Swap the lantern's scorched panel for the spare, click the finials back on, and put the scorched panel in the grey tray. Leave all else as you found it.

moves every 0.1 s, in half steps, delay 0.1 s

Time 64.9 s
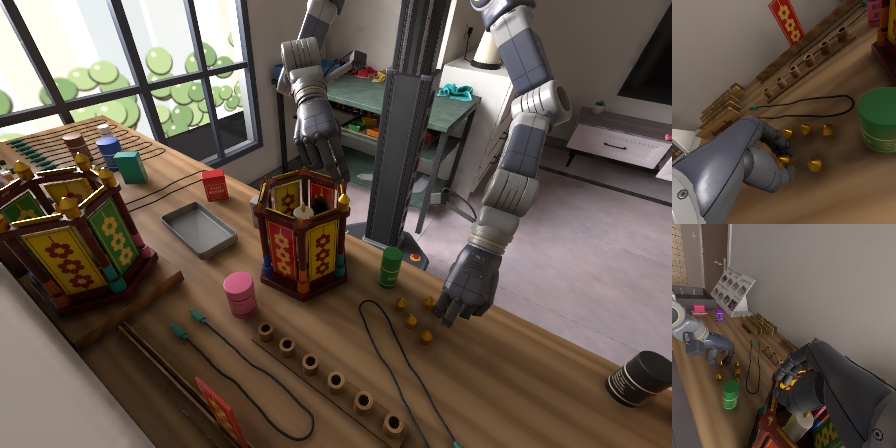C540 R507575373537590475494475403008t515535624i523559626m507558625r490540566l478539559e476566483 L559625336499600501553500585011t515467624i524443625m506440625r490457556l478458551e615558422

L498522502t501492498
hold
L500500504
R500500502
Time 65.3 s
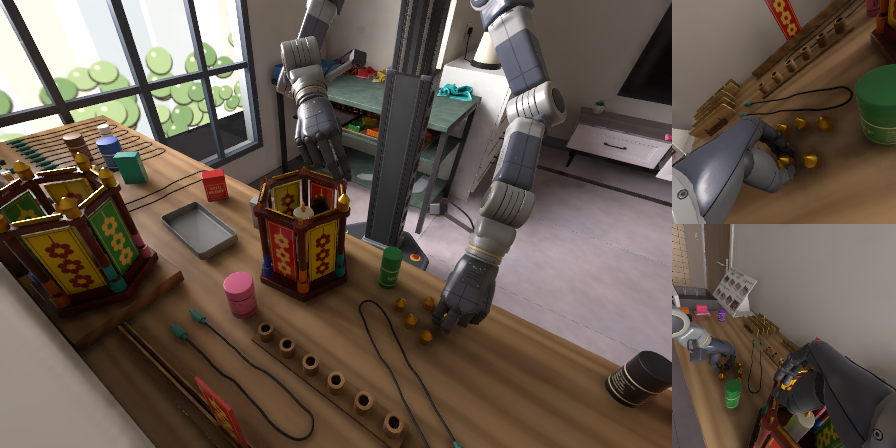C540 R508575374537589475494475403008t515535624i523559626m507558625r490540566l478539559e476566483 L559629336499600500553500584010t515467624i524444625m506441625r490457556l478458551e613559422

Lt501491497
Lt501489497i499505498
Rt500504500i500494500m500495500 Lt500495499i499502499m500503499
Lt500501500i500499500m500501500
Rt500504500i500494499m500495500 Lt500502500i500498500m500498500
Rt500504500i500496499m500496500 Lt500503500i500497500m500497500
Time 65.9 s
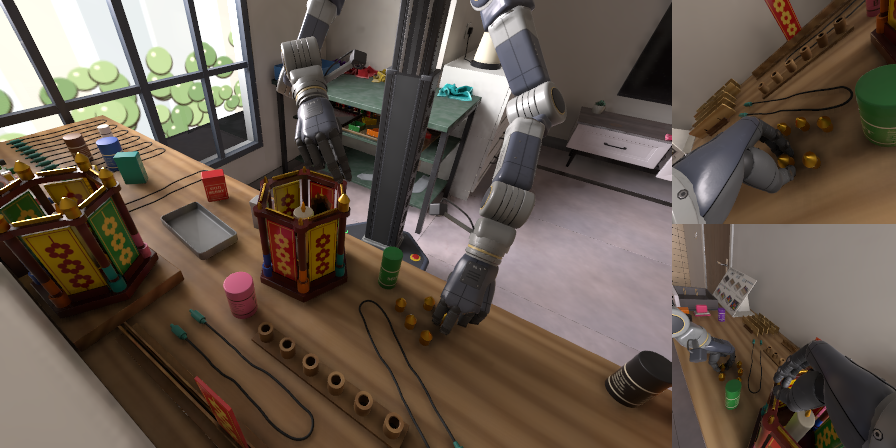C540 R508575374537589475494476403000t515539624i523554626m507554625r490540566l478539559e476566483 L559629336499600500553500585012t515469624i524443625m506440625r490457556l478458551e613559422

Rt500504500 Lt500503500i500496500m500496500
Rt500501500i500499500 Lt500508500i500489500m500492500r500501502l500501501
Rt500506498i499496499m499496498r500500499l501500499 Lt500513500i500487500m500490500r500502504l500501503
Rt501512496i498493498m499494497r500500497l501500497 Lt500513500m500492500r500501503l500501503
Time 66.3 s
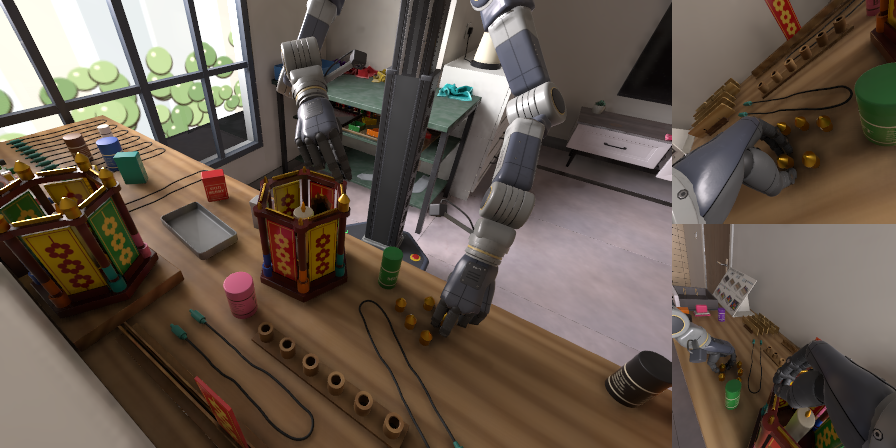C540 R508575374537590475494476403000t515541625i524551625m507551626r490540566l478539559e476566483 L559630336499600501553500585026t515475624i524434625m506433625r490458557l478459552e613559422

Rt501511496i499494498 Lt500505500r500501506l501501506
Rt500503499i500498499m500498499r500500497l501500497 Lt500499500
Rr500500497l500500498 Lt500496500r500501505l501501504
Rl500501498 Lr500500502
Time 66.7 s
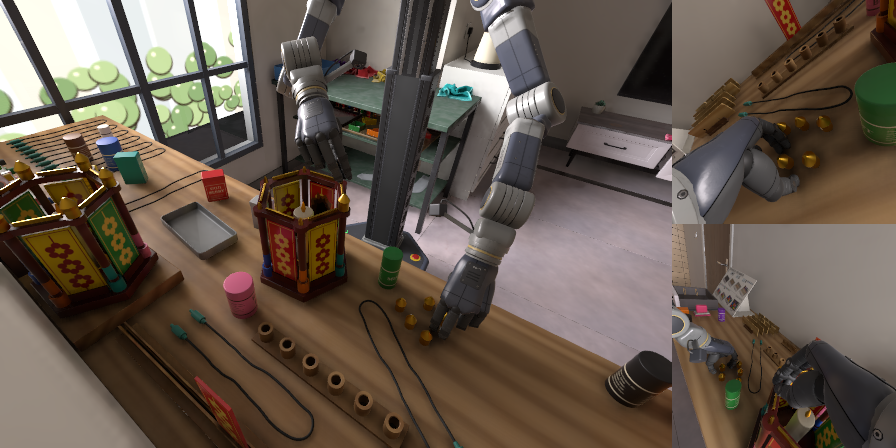C540 R508575374537590475494476403000t515542624i524550625m506550625r490540562l479539556e476566483 L559630336499600501553500585039t515482624i524427625m506427625r490460564l479460558e613559422

Rr500501498 Lr500500502
Lr500500501
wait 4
L500484504
R498498502 L500460502
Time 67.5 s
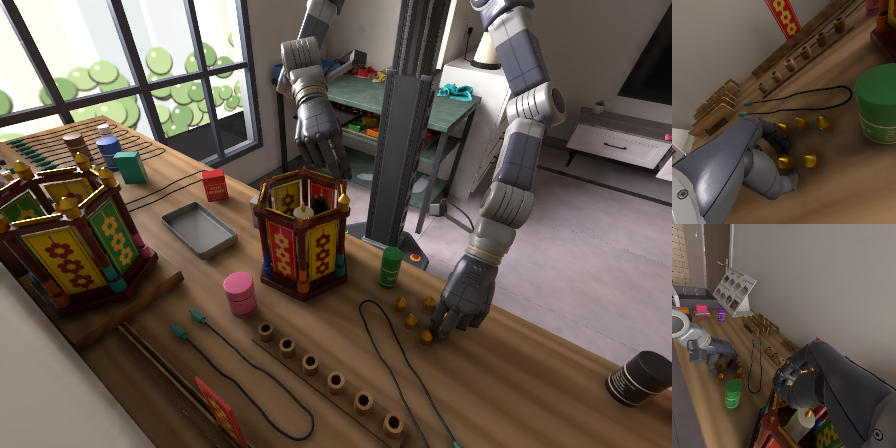C540 R508575374537590475494476403000t515541624i524550625m506550625r490541560l479540554e476566483 L559629336499600501553500585037t515479624i524427625m506427625r490460566l479461559e613559422

Re492494496 L500434502
L500412502
L500398504e527474487
L498394504e525468481
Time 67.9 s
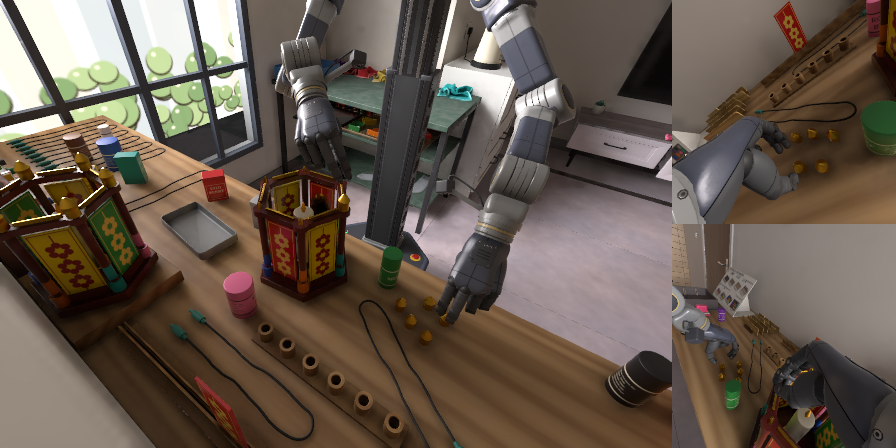C540 R507575373537590475494476403000t515541624i524550625m506550625r490541560l479540554e475566483 L559614336499600500553500585037t515479624i524427625m506427625r490460566l479461559e617557422

L492396506500502500500e519466479
L484398509500504500500
L467404517500508500500
L449414526500512500500
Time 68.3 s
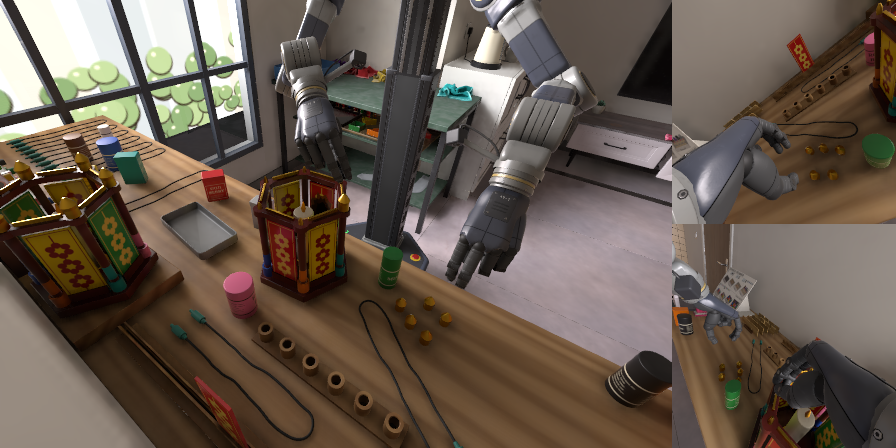C540 R507575373537590475494476403000t515541624i524550625m506550625r490541560l479540554e475566483 L557592337499600500555501584037t515479624i524427625m506427625r490460566l479461559e622550418

L434428535500516500500
L422444541500520498500e475472469
L414458542500522500500e467474469
L410468544500522500500e459480472
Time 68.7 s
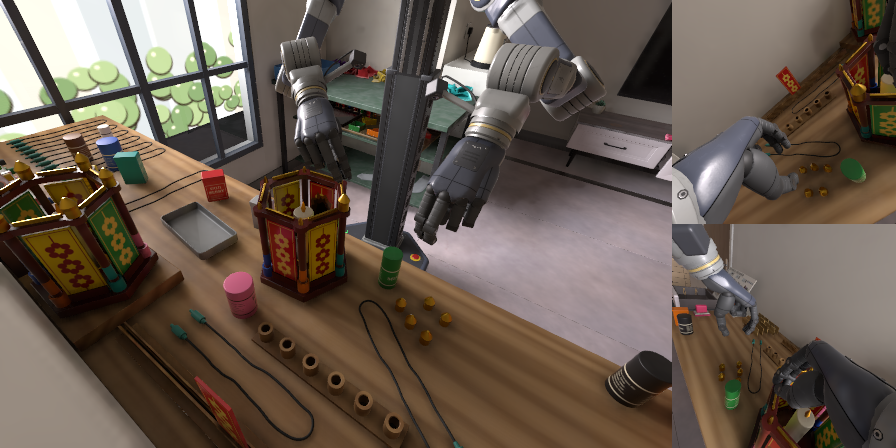C540 R507575373537590475494476403000t515541624i524550625m506550625r490541560l479540554e475566483 L542578344500600500565500576037t515479624i524427625m506427625r490460566l479461559e619545413

L408472546500524500500e453482474
L408472546500524500500e451482476
L410476546500522500500e447482478
L412478546500522500500e445482480
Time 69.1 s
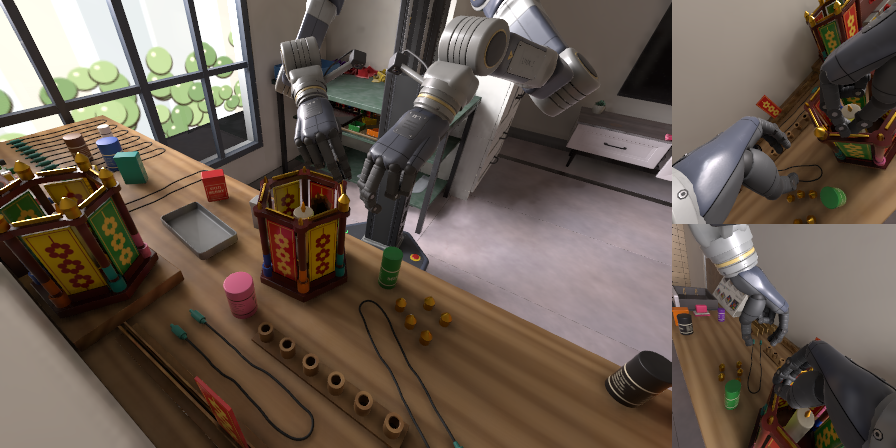C540 R507575373537590475494476403000t515541624i524550625m506550625r490541560l479540554e475566483 L522572354500600500578500563037t515479624i524427625m506427625r490460566l479461559e610541407

L428492537500518502500e453490486
L457514522500510502500
L482522511500506500500
L496512506500502500500
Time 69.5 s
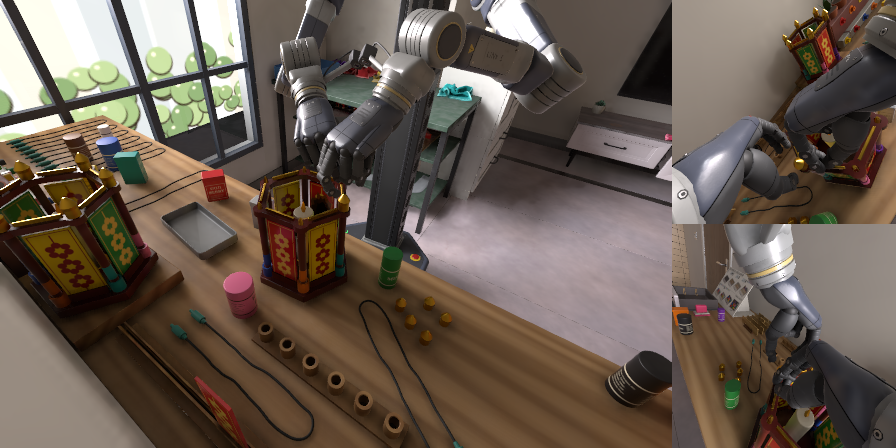C540 R507575374537589475494476403000t515541624i524550625m506550625r490541560l479540554e475566483 L509573360500600500584500554037t515479624i524427625m506427625r490460566l479461559e601539405

hold
hold
hold
R500500502
hold
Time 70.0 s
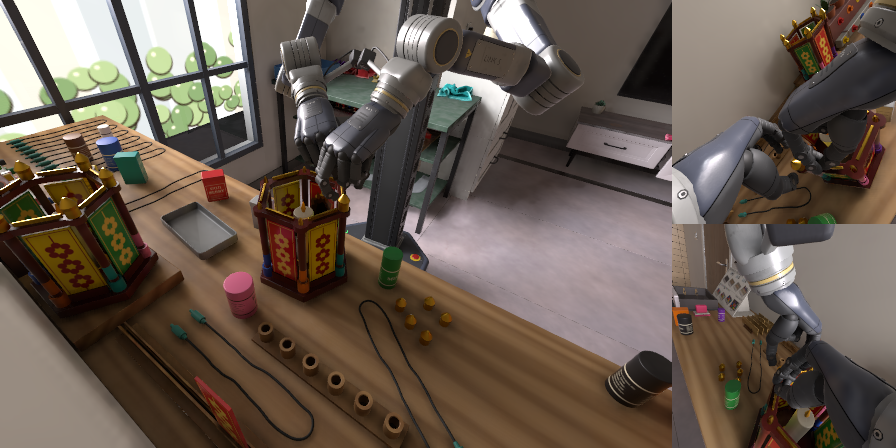C540 R507575373537589475494476403000t515541624i524550625m506550625r490541560l479540554e475566483 L509573360500600500584500554037t515479624i524427625m506427625r490460566l479461559e601540405

L500498504
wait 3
R500516504 L498524502t500496500i500504500m500504500
R500532504 L498546502
R500532502 L500542504t500496500i500504500m500504500
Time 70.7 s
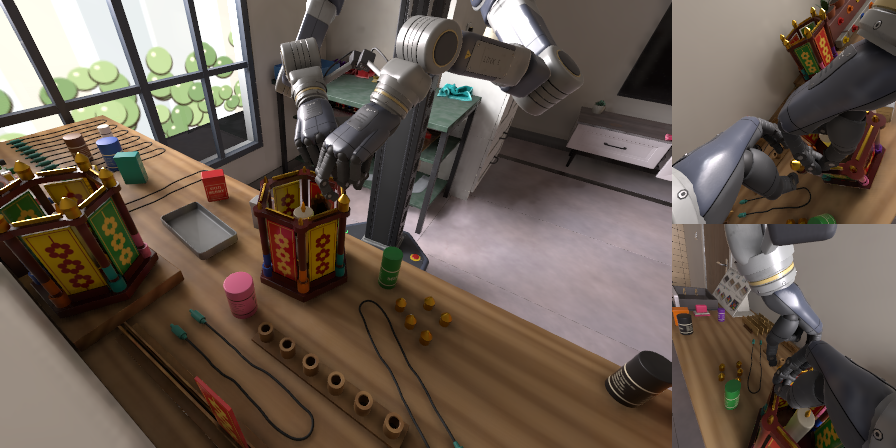C540 R507577373537589475494475403000t515541624i524550625m506550625r490541560l479540554e475566483 L508575360500600500584500554036t515479624i524428625m506428625r490460566l479461559e600541405

R500524502 L500520502t500497500i500504500m500504500
R500522504502500500500t501508497i499496499m500497498r499500501l500500501 L502508502t500497500i500504500m500504500
R502530504t501516494i497491497m499492496r499501500 L500502502t500497500i500504500m500504500
R502532500t502522489i496487494m498488493r500501498l500500499 Lt500497500i500504500m500504500
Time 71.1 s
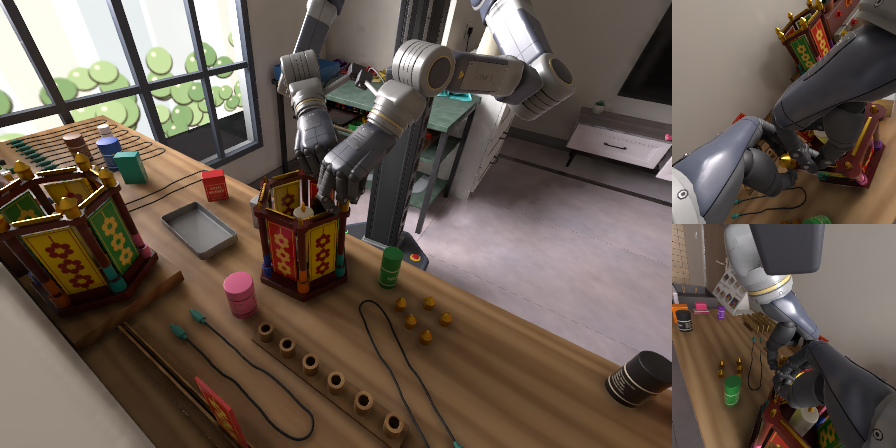C540 R507581374537589474494475403000t516544623i524551626m507550625r490541560l479540554e476568485 L508581361500600500584500554025t515474624i524434625m506434625r490460566l479461559e600544407

R502532498l500501498 Lt500497500i500504500m500504500
Rt500517491m498490494r500501497 Lt500496500i500504500m500504500
Ri495487495m496491495l500501498 Lt500496500i500504500m500504500
R508526502t499515491i495488495r500501498 Lt500501500i500504500m500504500
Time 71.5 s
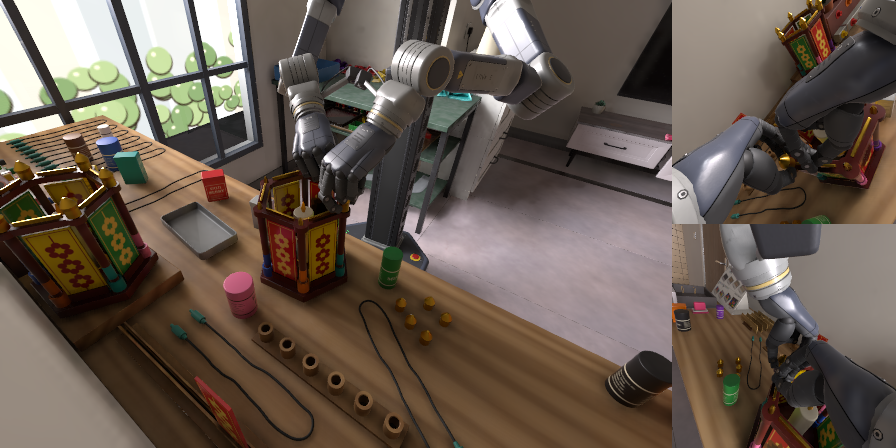C540 R506582374538589474494474404000t518549621i526552626m508549624r490542558l478541553e476568485 L508581361500600500584500554017t515471624i524439625m506438625r490460566l479461559e600544407

Rt499512493r500501498l500500498 Li500504500m500504500
Lt500494498i500501499m500501499
Rt502505498 Lt501484496i499505498m500505497r500500497l500500498
L502494502t502481494i498506497m500507496
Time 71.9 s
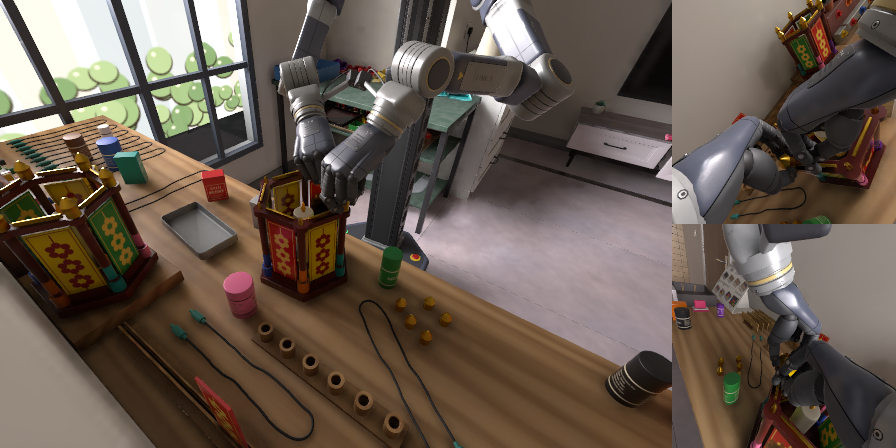C540 R507583373537589475494475403000t515557616i525549625m504542620r490543556l478542551e476568485 L508582361500600500584500554013t515470624i524443625m506442625r490460566l479461559e600544407

Rt502506498i496490496 L502488500t501484495r500500497l501500497
L500484500t501482494i498508497m500508496r500500497
L500482500t502480493i499509496m499510495l501499498
L500478500t502478492i498511496m499511495r500500497l501499498
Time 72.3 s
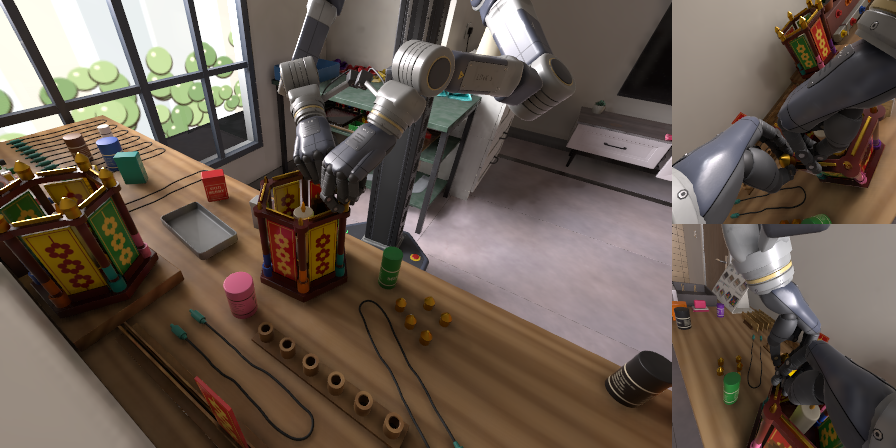C540 R507583373537589475494475403000t515559616i526548625m504541620r490543556l478541551e476568485 L508581361500600500584500554011t515467624i523443625m506441625r490460562l479461556e600544407

L502484502i498510496l500500498
L500492502t501485495i499507498m500507497r500499497l500500498
L500490502t501486496l500500498
L502486502r500499498l500499498
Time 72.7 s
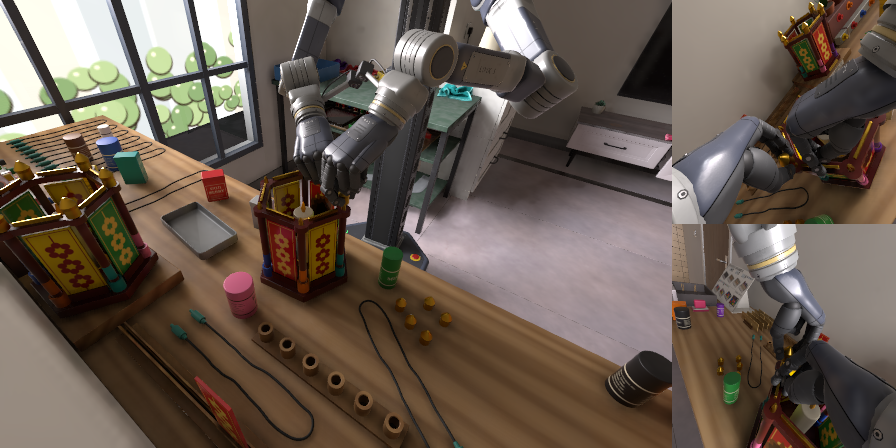C540 R507584373537589475494475403000t515560616i526548625m504542620r490543556l478541551e476568485 L508578361500600500584500554009t515467624i523443625m506442624r490460559l479460554e600542406

L502484502t501486495r500499498
hold
L500496500
Lr499499499l500499499
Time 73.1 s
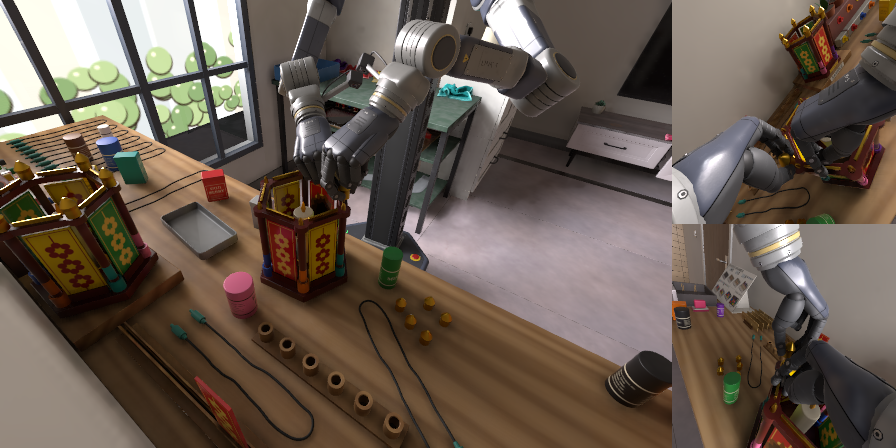C540 R507584373537589475494475403000t515560616i526548625m504542620r490543556l478541551e476568485 L508575361500600500584500554010t515467624i524443625m506442625r490459557l478459552e600541406

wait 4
L502500500
hold
hold
hold
R506504504t502502499i495492496r500500501l500500501 L510492494500498500500t501488496i498506497m500506497r500499500e506490496
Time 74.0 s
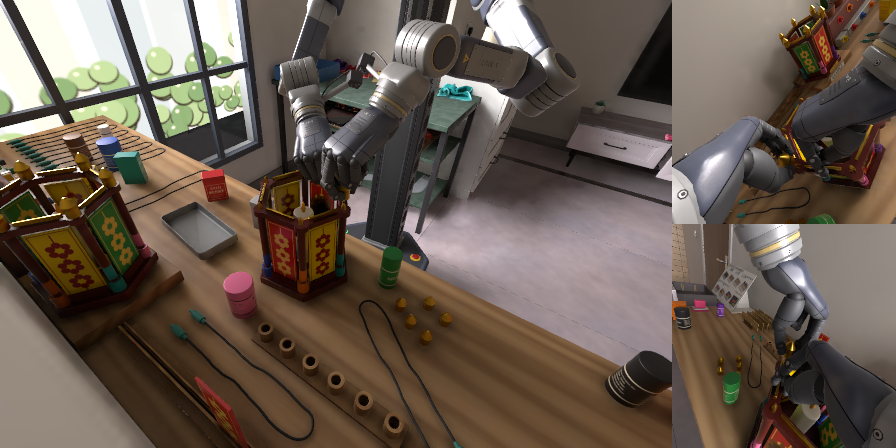C540 R507584373537589475494475403000t515560616i526548625m504542620r490543556l478541551e476568485 L508575360500600500584500554009t515467624i524443625m506442625r490458556l478458551e600541406

R506496504t501492504i496498498m501505502r500498503l501499503 L521492485500492500500t501490497i498505498m500505498
R506488504t500480507i498506500m502513504r500497506l501498507 L539518468500484500500t500491497
R506478504t500477508i500508501m502515505r500498508l500499504 L558550454500476500500t500491498i499504499m500504499
R506472502i500508501m501515505 L566564449500472500500t500492498m500504498
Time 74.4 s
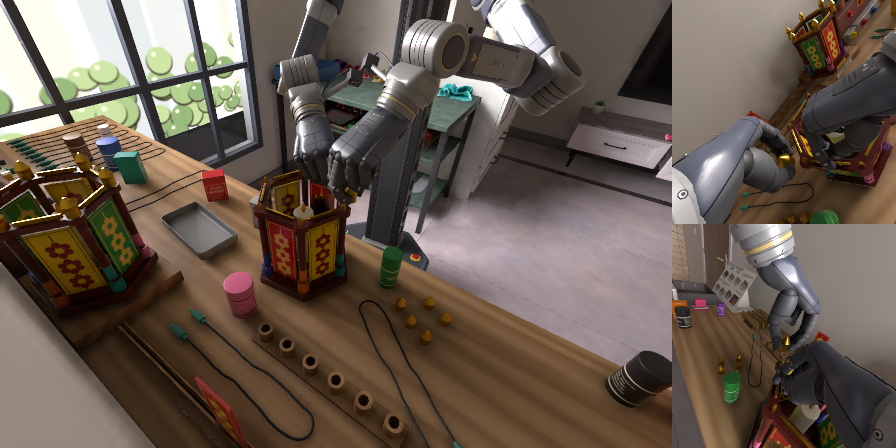C540 R507583374537590476494476403000t516558617i524551624m505544620r490541559l479540554e476568485 L512576356500600500581500559010t515467624i523443625m506441625r490457556l478458551e603541406

R502470502l500500502 L566566449500472500500
R500472502i500506501m501513505r500500502 L564566449500474500500e515518515
R496476506t498477507i501506502m501513506 L564564447498474500500t501493498e512514511
R477482519502496504500t497476507i501506503l501500501 L564564447498472500500e506514510
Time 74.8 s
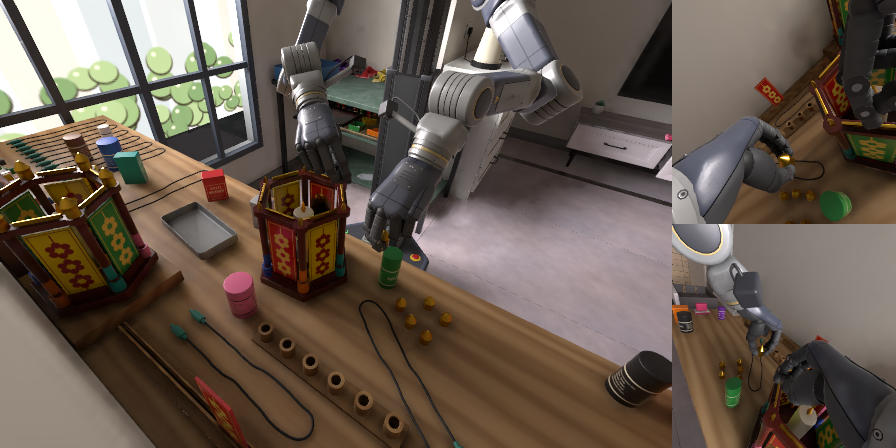C540 R507577374537590476494476403000t517558616i524553624m505546619r490540565l478540558e475566483 L527590344500600501567500574011t515467624i523442625m506441625r490457556l478458551e607547410

R456488536504494508500t497476507i502506503 L564564449500472500500
R436488551503492512500t496477507i502507503l500500501 L564564449500472500500t501490497
R421488563505488514500t496477507i502507503l500499501 L562564449498472500500t501489497i499505498m500505498
R413486568507488514500 L562564449498472498500t501488497
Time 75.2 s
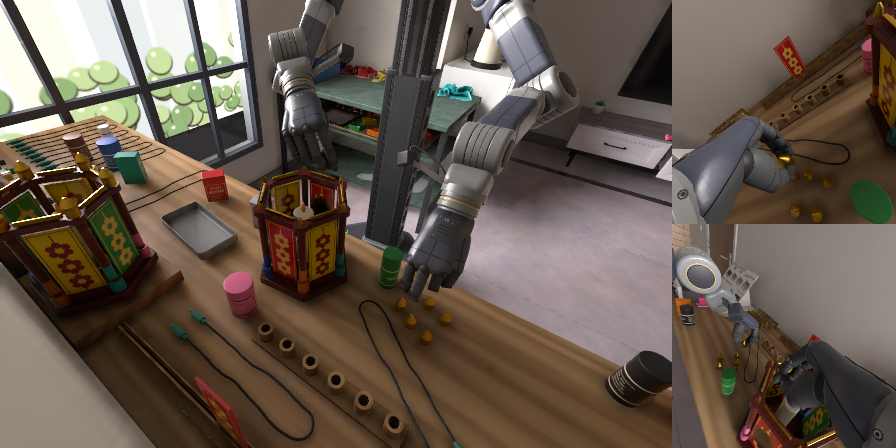C540 R499574380533592479499478402000t517556615i525553625m505545619r490540566l479540559e472567487 L541605332499600501550499587011t515467624i523443625m506441625r490457556l478458551e608550412

R413486568507488516500t497489502i499502500m500506502e461494528 L560566451498474498500t501489497
R415486568507488516500t499497500i498500499 L548564460498480500500i499506498
R415486568509488516500t500500501 L533562473498486500500
R415486568509488516500t501501501 L517554487498492500500
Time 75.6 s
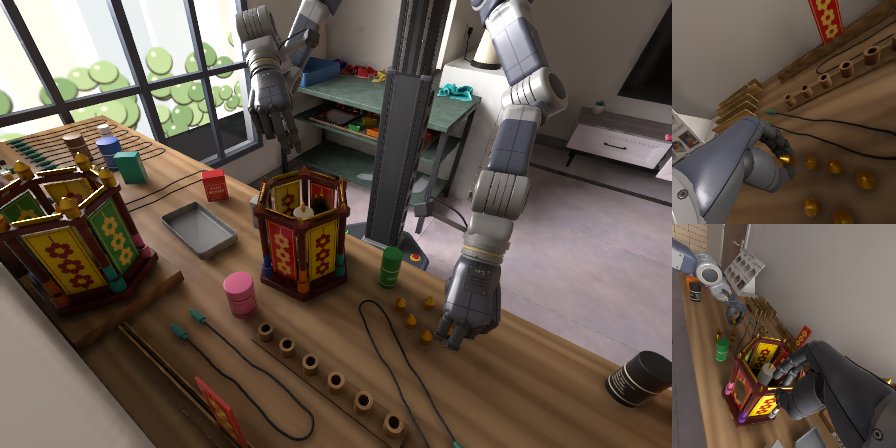C540 R480571395523596486510483402011t513534622i526559627m506559625r490540566l479539560e465567494 L553620321500600501533499594010t515467624i523442625m506441625r490457556l478458551e602550411

R413486568507488516500t501501501i499499500 L504544496
R413486568507488516500 L500524502
R415486568507488516500i499499499 Lt501492497i499505498
R417486567507488516500t501500501 Lt500493498i500504499m500504499
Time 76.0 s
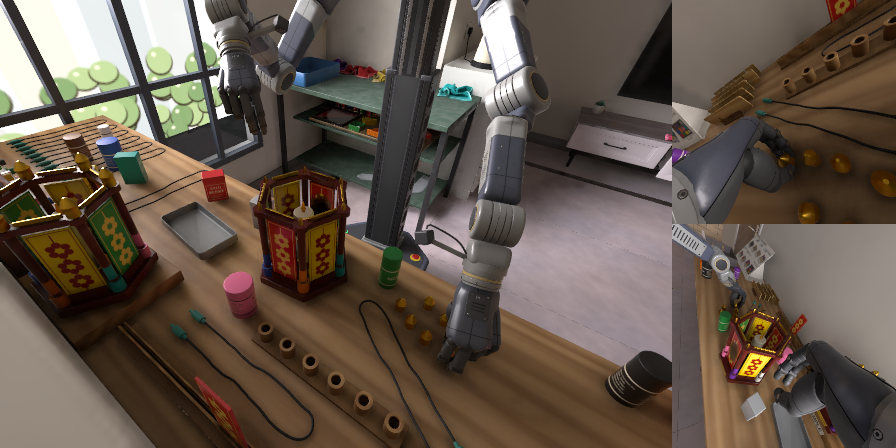C540 R461569410512599493520491402010t514535623i524559627m506559625r490540566l479539560e459565500 L556630319500600500530500595010t515467624i523443625m506441625r490457556l478458551e594550410

R421486563507488514500t501501501m501499500 Li500503499m500503499
R436490551507490512500e469480521
R454494538506494508500 Lt501491497i499504498m500504498
R477496521504498504500 Lt501490497m500505498
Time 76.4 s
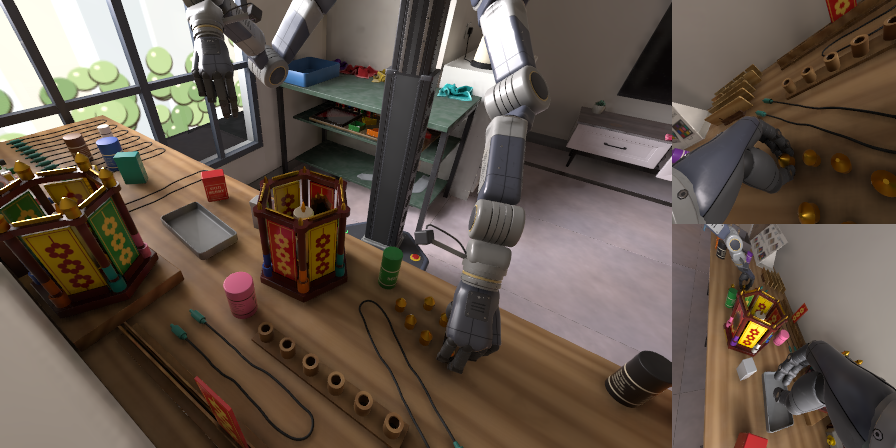C540 R444566423502600498529498404008t514535624i524558626m506558625r490540566l479539560e453562505 L556630319500600500530500595011t515468624i524443625m506441625r490457556l478458551e594550410

Lt501492498m500504499
Lt501493498i499503499
hold
Lt501491498i499504499m500504498
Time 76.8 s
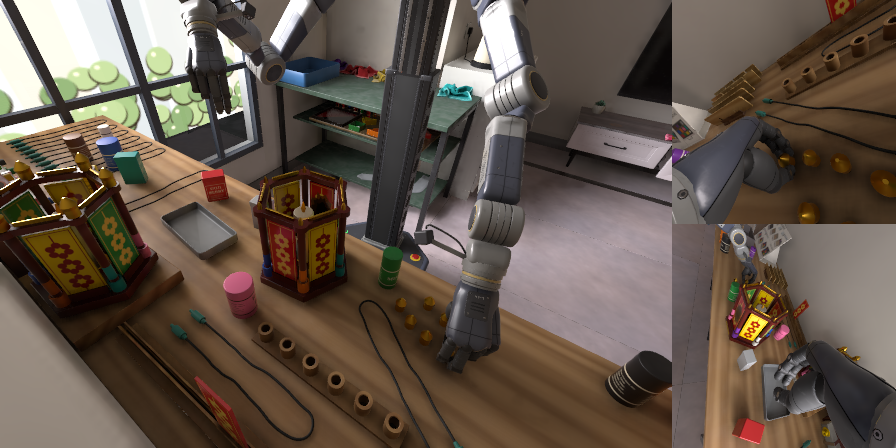C540 R441566426500600500530500405008t515536624i524558626m507558625r490540566l479539560e451561506 L556630319500600500530500595011t515467624i524443624m506441625r490457556l478458551e594549410

Lt501489497i499505499m500505498
hold
R502500500 Lt501489497i499505498m500505498
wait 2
Lt501490497i499504499
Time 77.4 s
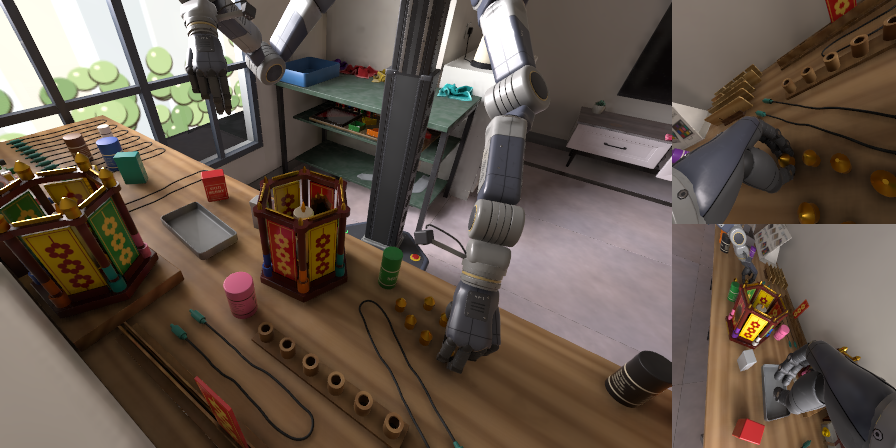C540 R441566425500600500530500405008t515536624i524558626m507558625r490540566l479539560e451561506 L556630319500600500530500595010t515467624i524443624m506441625r490457556l478458551e594549410

Lt501489497
Lt501494499i499503499m500503499
Lt500501500i500500499m500501500
Lt500501500i500499500m500498500
Lt500502500i500497500m500497500
Lt500503500i500496500m500496500
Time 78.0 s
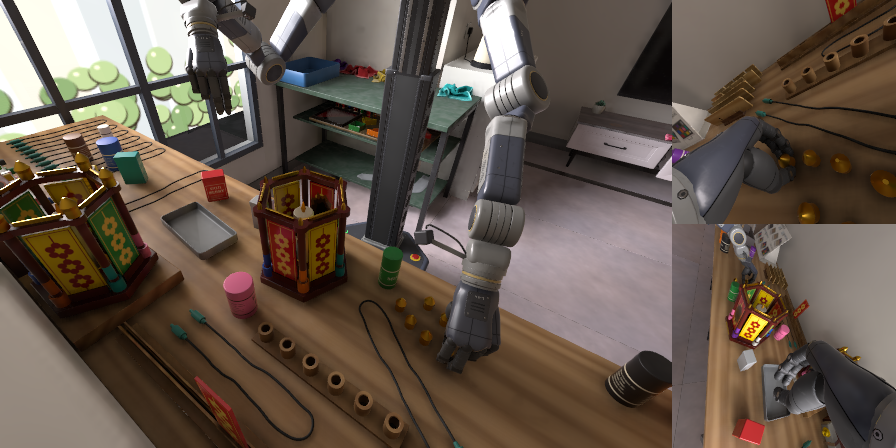C540 R441566425500600500530500405008t515536624i524558626m507558625r490540566l479539560e451561506 L556630319500600500530500595013t515469624i524442624m506441625r490457556l478458551e594549410

Lt500508500i500490500m500491500r500501502l500501501
Lt500515500i500486501m500487500r500500504l501503503
Lt501516500r500501503l501502505
Lt501513499i500494500r500502506
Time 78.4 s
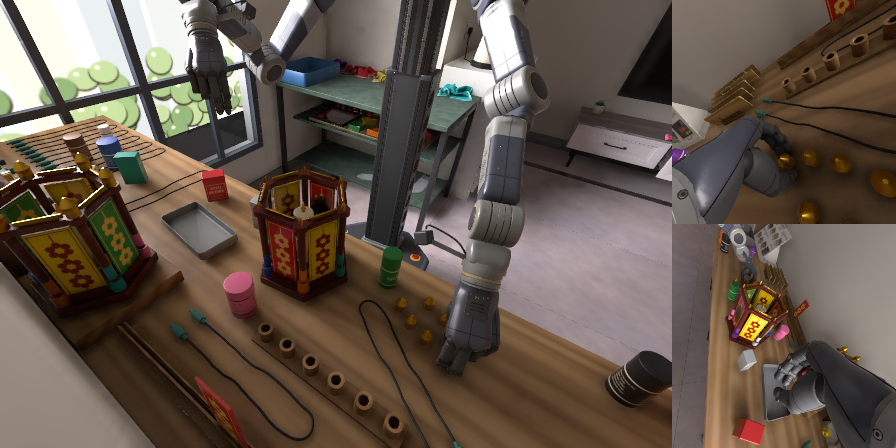C540 R441566425500600500530500405008t515536624i524558626m507558625r490540566l479539560e451561506 L556630319500600500530500595031t515477624i524431625m506431625r490458558l478460552e594550410

Lt500501500i500497500m500498500l500500502
Lt500496500r500499503l500500502
Lr500500502
L500482504t500497500r500500502l501500502
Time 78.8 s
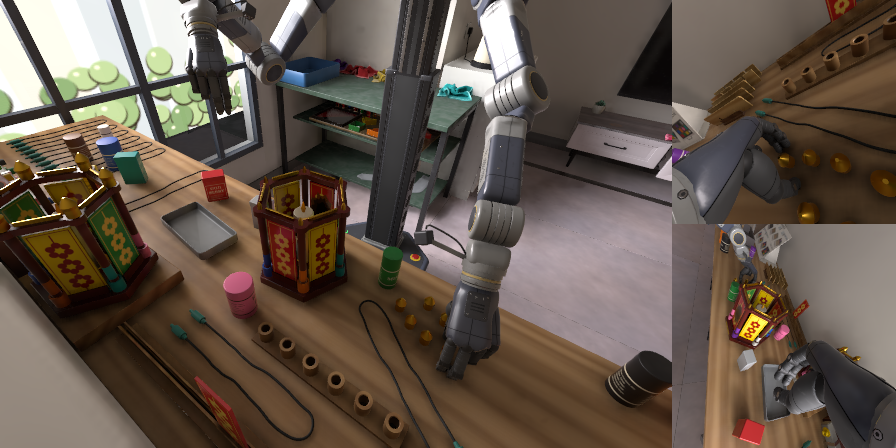C540 R441566425500600500530500405008t515536624i524558626m507558625r490540566l479539560e451561506 L556630319500600500530500595045t515485624i524425625m506425625r490459564l478461556e594550410

L500456504
L502428504l500500502e548490496
L504404504e552482492
L502392502r500501501l500500501e542476490
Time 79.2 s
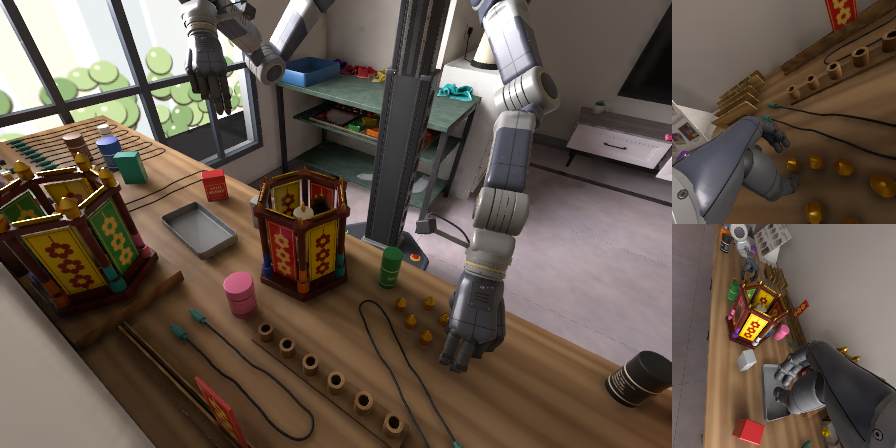C540 R441566425500600500530500405008t515536624i524558626m507558625r490540566l479539560e451561506 L555621319500600500530500595042t515482624i524425625m506425625r490459565l479461558e601549411

R500498502 L502388502e533472487
L498388506e525470487
L491390514e521468487
L479398527502502500500
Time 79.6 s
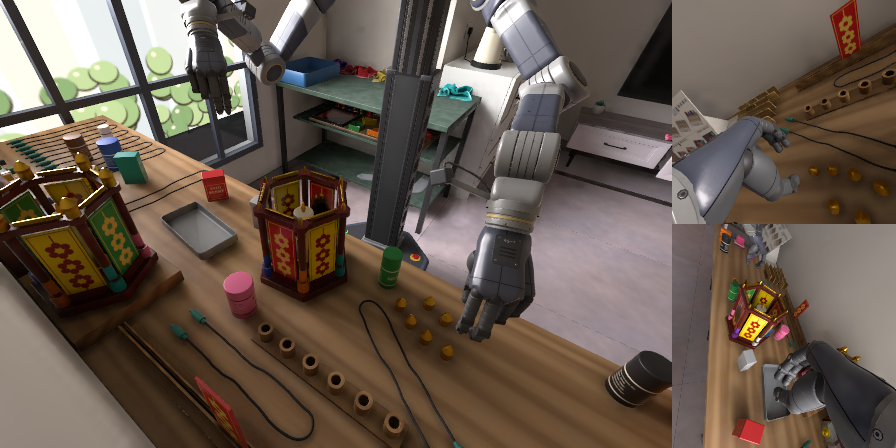C540 R441566425500600500530500405008t515536624i524558626m507558625r490540566l479539560e451561506 L555598319500600499530501595042t515482624i524425625m506425625r490460566l478461559e610544409

L462412546502504500500
L447434564500506500500
L437460575500506500500e496502500
L430482583502506500500e490506500
